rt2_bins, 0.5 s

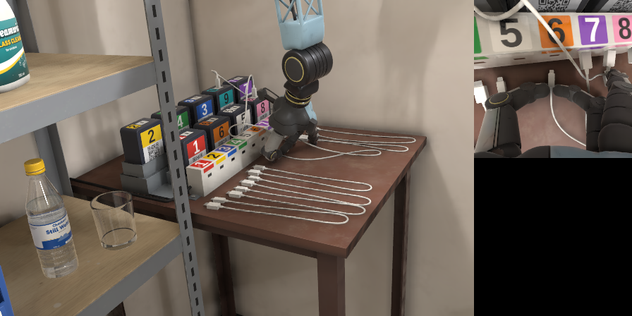R 637 -274 10, 37 -27 -89, -30 -94 16, 4, tips 0 -18 158, 30 104 172, 0 10 160, -30 104 172. Base. Camera 191 823 484, 43 -82 -37, -90 -43 -9

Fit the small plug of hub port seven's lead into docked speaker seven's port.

0 128 128 128 127 128 128 255 128 129 128 128 129 127 128 127 128 128 128 128 128 128 128
